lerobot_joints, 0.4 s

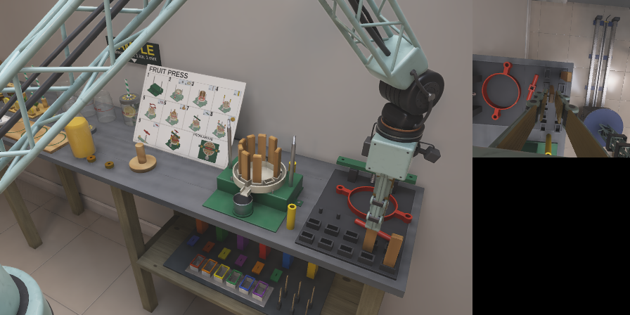R joints 41 46 91 0 43 52, 674 -557 115, 0 0 -100, -100 5 0, 21. Torso joints 152. Camera -55 -586 737, 72 41 -56, 48 -88 -2
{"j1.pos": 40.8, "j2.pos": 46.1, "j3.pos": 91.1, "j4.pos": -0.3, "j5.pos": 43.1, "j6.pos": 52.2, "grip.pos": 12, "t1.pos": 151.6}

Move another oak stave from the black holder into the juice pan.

{"j1.pos": 40.8, "j2.pos": 46.1, "j3.pos": 91.1, "j4.pos": -0.3, "j5.pos": 43.1, "j6.pos": 52.2, "grip.pos": 5, "t1.pos": 151.6}
